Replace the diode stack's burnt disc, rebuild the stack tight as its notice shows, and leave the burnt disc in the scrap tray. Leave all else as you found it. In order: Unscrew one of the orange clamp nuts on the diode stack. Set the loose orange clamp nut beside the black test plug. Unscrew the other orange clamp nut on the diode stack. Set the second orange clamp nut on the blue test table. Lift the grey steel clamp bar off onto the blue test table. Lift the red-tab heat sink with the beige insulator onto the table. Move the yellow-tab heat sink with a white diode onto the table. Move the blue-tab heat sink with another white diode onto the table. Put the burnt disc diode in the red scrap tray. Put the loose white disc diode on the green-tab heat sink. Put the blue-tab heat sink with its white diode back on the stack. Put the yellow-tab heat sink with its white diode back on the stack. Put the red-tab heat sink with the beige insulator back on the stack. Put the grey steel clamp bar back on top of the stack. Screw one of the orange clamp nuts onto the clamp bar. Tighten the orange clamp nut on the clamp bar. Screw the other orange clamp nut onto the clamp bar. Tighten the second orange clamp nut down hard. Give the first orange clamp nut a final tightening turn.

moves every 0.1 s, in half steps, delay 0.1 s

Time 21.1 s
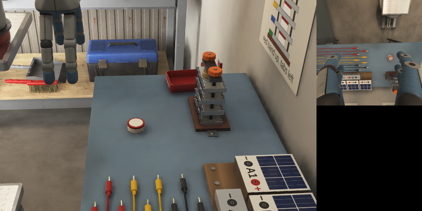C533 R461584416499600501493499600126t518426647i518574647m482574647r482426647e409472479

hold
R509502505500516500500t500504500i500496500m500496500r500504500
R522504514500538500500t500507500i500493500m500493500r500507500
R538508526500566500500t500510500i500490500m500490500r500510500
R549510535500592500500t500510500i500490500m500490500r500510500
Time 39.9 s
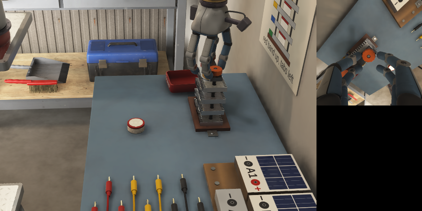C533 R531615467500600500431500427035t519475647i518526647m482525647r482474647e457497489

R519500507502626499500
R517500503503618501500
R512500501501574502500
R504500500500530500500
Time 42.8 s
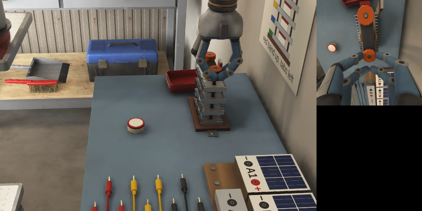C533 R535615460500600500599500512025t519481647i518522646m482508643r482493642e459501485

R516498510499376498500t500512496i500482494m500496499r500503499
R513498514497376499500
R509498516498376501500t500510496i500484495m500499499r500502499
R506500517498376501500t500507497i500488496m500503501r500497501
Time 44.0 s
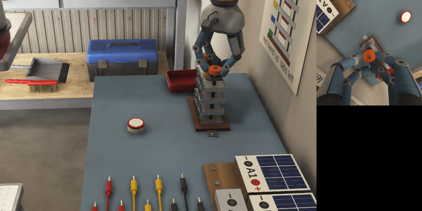C533 R536615468500600500412500547024t519480647i518521646m482507642r482494642e460500489

R500498500t500513495i500483494m500497499r500503499
Ri500484494m500498499r500501499
Rt500508497i500490497m500503501r500496501
Rt500505499i500494499m500507503r500492503
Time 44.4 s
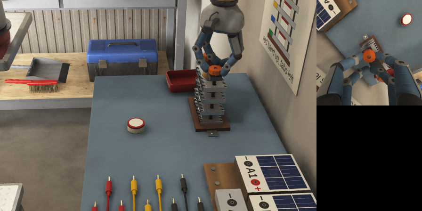C533 R536615468500600500411500545024t519480647i518521646m482507642r482494642e460500489

hold
Rt500507498i500492498m500504502r500497502
Rm500501500
hold
Rt500506498i500493498
Rt500503499i500496499
Rt500500501i500499500
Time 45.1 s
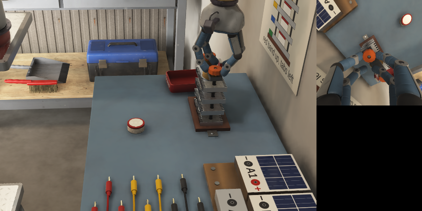C533 R536615468500600500411500545026t519480647i518521647m482513644r482488645e460500489

R500500500500506500500t500499500i500501500m500501500r500499500
R502500499500514500500r500498500
R505500496500542500500t500499499i500501500m500502500
R509500491500582500500i500502500m500502501r500497500
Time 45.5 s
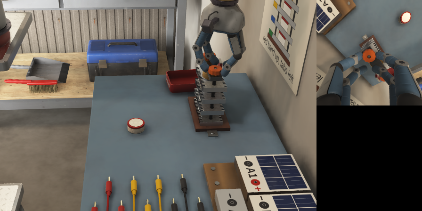C533 R537615468500600500414500552028t519478647i518523647m482514644r482487645e460500489

R509500487500612500500t500495500i500505500m500506501r500494501
R510500484502622499500t500496500m500508501r500490501
R505500482502624499500i500502499m500508501r500491501
R501500482502624499500i500499500m500506501r500493501
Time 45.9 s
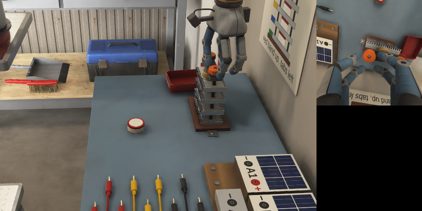C533 R539615465500600500476500597037t518474647i518527647m482520645r482480646e461502488

R496500482500624500500t500501500i500499500m500504501
R494500481500626500500
R491500484502626499500
R487500486502624499500
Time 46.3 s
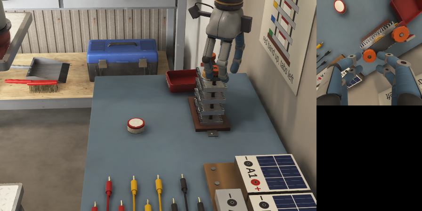C533 R538615461500600500561500579035t518475647i518526647m482525646r482475646e461502486

R483500492502624499500
R482500495503624501500
R482498499502624499500
R481502502500624500500
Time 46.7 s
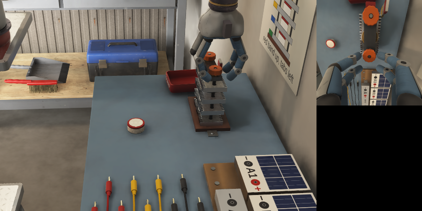C533 R534615460500600500600500502035t518475647i518526647m482525646r482475646e459501485

R481500506500624500500
R484500509503624501500
R487500515502624499500
R492500517500626500500
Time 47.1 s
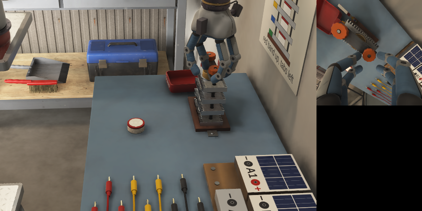C533 R531615461500600500564500423035t519475647i518526647m482525646r482475646e457498486

R495500518500626500500
R499500518502624499500
R502500519502624499500
R506500519502624499500
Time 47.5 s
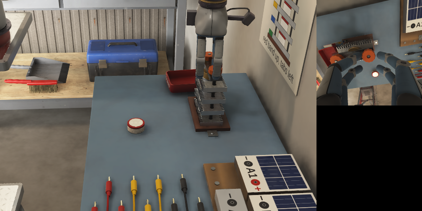C533 R530615465500600500480500402035t518475647i518526647m482525646r482475646e456497488

R509500516502624499500
R513500514502624499500
R518500510503624501500
R519500507501624502500
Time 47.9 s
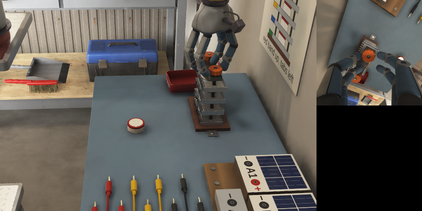C533 R532615468501600500411501454035t518475647i518526647m482525646r482475646e457497489

R514500502500598500500
R507500501500552500500
hold
hold
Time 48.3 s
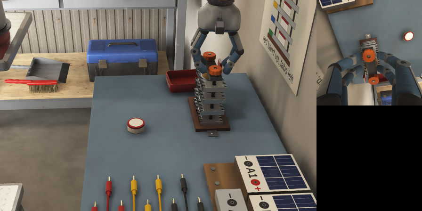C533 R535615469500600500400500509035t518475647i518526647m482525646r482475646e459499490

hold
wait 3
R500502500
hold
hold
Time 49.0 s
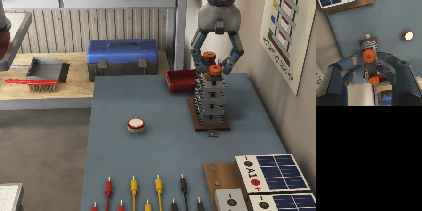C533 R535615469500600500400500508035t519475647i518526647m482525646r482475646e459499490

hold
Rt500503499i500498500m500499500r500501500
Rt500506499i500495500m500495500r500504500
Rt500506500i500495500
R500500500500496500500t500500501i500495500m500495500r500504500
R498500501500486500500t500499500i500495500m500496500r500504500
R496500500500468500500t500505498i500494498m500496499r500504499
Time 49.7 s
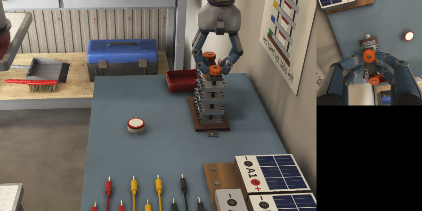C533 R535615469500600500400500507027t519478647i518522647m482520646r482479646e459499490

R490500498500432500500t500513495i500485494m500487495r500513495
R485500496499398498500t500518493i500477490m500480491r500520491
R483500492499380498500t500518493i500476489m500481491r500519491
R485498487498376501500t500518493i500475489m500488495r500512495
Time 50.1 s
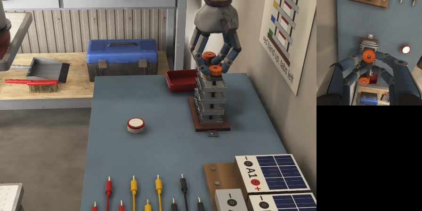C533 R533615468500600500407500463023t519480646i518519646m482509642r482491642e458498489

R489498485498376501500
R493498484498376501500
R496498482500376500500i500476490
R500498480500376500500t500517494i500477491m500492497r500508497
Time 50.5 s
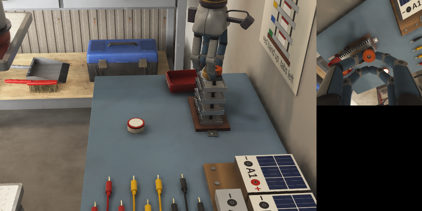C533 R530615466500600500470500405023t519480646i518519646m482505641r482494641e456497488

R502498481499378498500t500516494i500478491m500493497r500507497
R508498483497376499500i500479492m500494498r500506498
R511498486497376499500t500514495i500480492m500495498r500505498
R514500487498376501500t500513496i500482494m500497499r500503499
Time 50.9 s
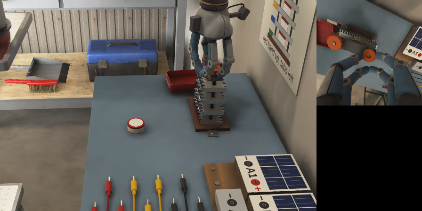C533 R531615462500600500555500417023t519481646i518520646m482506642r482494642e457498486

R516500491500376500500t500512496i500483494m500498499r500502499
R517498494500376500500t499511496i500484494m500499499r500501499
R520498500498376501500t499510497i500485495m500501500r500499500
R520500504497376499500t500509497i500486495m500501500
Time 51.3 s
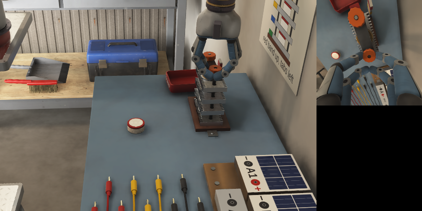C533 R534615460500600500600500490023t519481646i518520647m482506642r482493642e458500485

R517500508500376500500i500487496m500502501r500499501
R514500511500378500500t500509497r500499501
R511500515498378501500
R507500516497376499500
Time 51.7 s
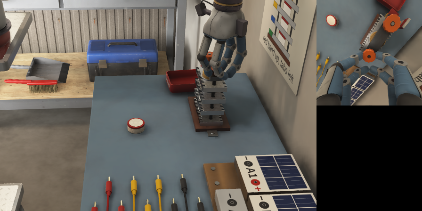C533 R538615461500600500571500571024t519480647i518520647m482508643r482491643e461502486

R504500518500376500500
R502500519500376500500t500508497i500488496m500501500r500499500
R498500519498376501500i500489496r500498500
R492500517498376501500
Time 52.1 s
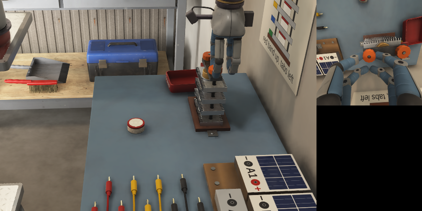C533 R539615465500600500490500599024t518480647i518520647m482508643r482491643e461502487

R489500514498376501500i500487495r500501500
R486500513500384500500t500510497i500484495m500497499r500504499
R490500507500426500500t500512496i500482493m500495498r500506498
R496500502500472500500m500495498
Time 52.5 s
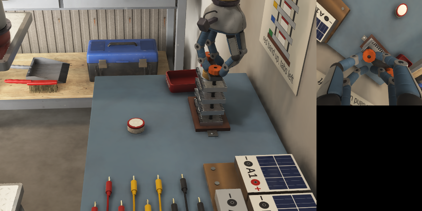C533 R537615468500600500417500556024t519480647i518520646m482509643r482491643e460501489

Ri500484494m500497499r500502499
R500500500500500500500t500511496i500486495m500499500r500500499
Rt500508498i500489497m500501500r500499500
Rt500503499i500496499m500500499r500501500
R500500500500502500500t500499500i500501500m500500499r500501500
R501500497500508500500m500501500r500500501
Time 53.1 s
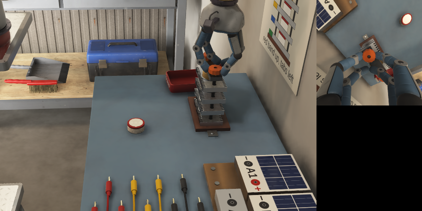C533 R536615468500600500411500545025t519480647i518520647m482507642r482492642e460500489

R503502497500522500500t500499500r500499500
R506502493500558500500i500501500m500501501r500498500
R509500491502592499500t500497500i500502500m500503501r500497500
R509500487502610499500t500494500i500506500m500510502r500490502
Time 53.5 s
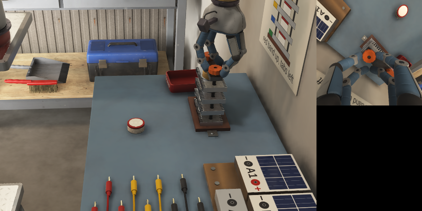C533 R537615467500600500427500569028t519478647i518522647m482508642r482491642e460501489

R509500485502614499500i500506500m500513503r500487503
R506500484500614500500t500498500i500503500m500513503r500488503
R501500482501614502500t500501499i500500499m500509502r500491502
R496500482502614499500i500498499
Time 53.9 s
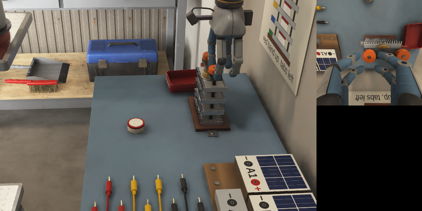C533 R539615464500600500500500600039t519473647i518527647m482521646r482479645e461502488

R494500483502614499500i500498500m500503501r500497501
R492498486502614499500t500501500
R490500487500614500500
R485500491500614500500
